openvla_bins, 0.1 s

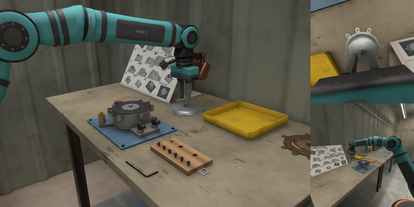R 112 -26 1026, 4 94 33, -57 -25 78, 30. Base. Camera 383, -5 -94 -34

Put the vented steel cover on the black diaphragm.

128 128 128 128 128 128 69 128 128 128
